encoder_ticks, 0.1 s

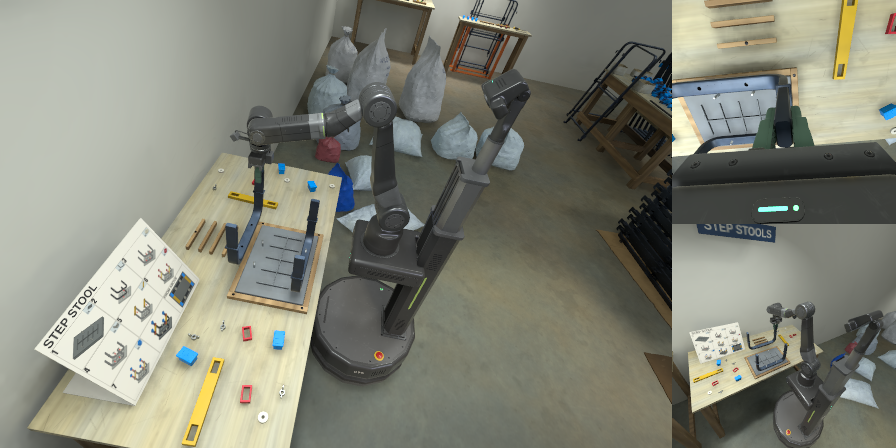R joints -11 28 75 -1 77 12, 563 32 281, 1 -2 -100, 0 -100 2, 17. Torso joints 410. Base. Camera 282 1011 1047, -2 -73 -68, -98 -13 16
1918,2366,2901,2037,2922,2183,17,410,0,0,2048

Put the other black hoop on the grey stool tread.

1912,2345,2951,2054,2894,2185,0,410,0,0,2048
